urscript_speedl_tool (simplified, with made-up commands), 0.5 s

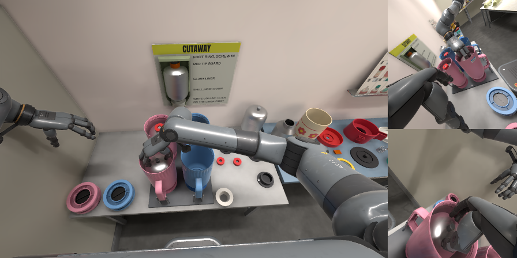R -145 598 305, -3 100 1, -95 -2 -31, 52, tips 17 13 123, 27 81 125, 6 81 125, -13 40 66. L -429 492 333, 0 100 1, -93 0 -37, 96, tips 17 13 122, 29 -106 123, 6 -107 125, -18 -107 121. Base. Camera 870, 0 79 61, 100 0 0

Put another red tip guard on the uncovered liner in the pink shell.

right: speedl(in_tool([-0.002, -0.007, -0.089, 0.00, 0.00, 0.02]), a=5)
right: rq_move(116)
right: set_thumb([0.000, 0.000, 0.000])
right: set_index([0.000, 0.000, 0.000])
right: set_middle([0.000, 0.000, 0.000])
right: set_ring([0.000, 0.000, 0.000])
left: speedl(in_tool([0.000, 0.000, 0.000, 0.00, 0.00, 0.00]), a=5)
left: rq_move(0)
left: set_thumb([0.000, 0.000, 0.000])
left: set_index([0.000, 0.000, 0.000])
left: set_middle([0.000, 0.000, 0.000])
left: set_ring([0.000, 0.000, 0.000])
set_base([0.000, 0.000, 0.000])
